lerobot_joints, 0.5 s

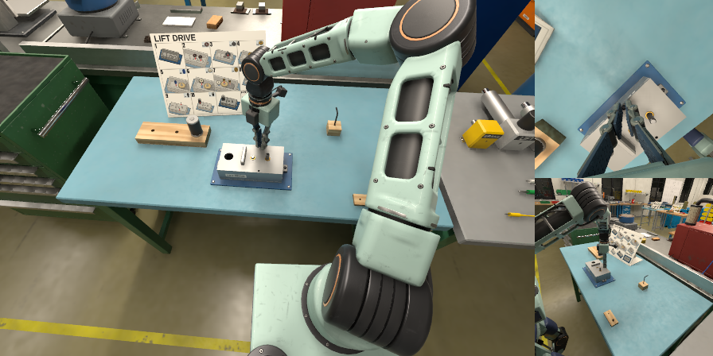R joints 20 57 59 98 -56 60 -89, 520 172 87, 0 0 -100, -54 -84 0, 9. Torso joints 430. Base. Camera -11 137 692, 54 1 -84, 3 -100 0
{"j1.pos": 20.3, "j2.pos": 57.1, "j3.pos": 59.0, "j4.pos": 97.6, "j5.pos": -56.2, "j6.pos": 59.7, "j7.pos": -88.8, "grip.pos": 6, "t1.pos": 429.9, "forward.pos": 0.0, "left.pos": 0.0, "turn_left.pos": 0.0}

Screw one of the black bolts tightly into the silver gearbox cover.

{"j1.pos": 14.5, "j2.pos": 50.6, "j3.pos": 48.4, "j4.pos": 97.7, "j5.pos": -45.9, "j6.pos": 53.4, "j7.pos": -30.4, "grip.pos": 0, "t1.pos": 429.8, "forward.pos": 0.2, "left.pos": 0.0, "turn_left.pos": 0.0}
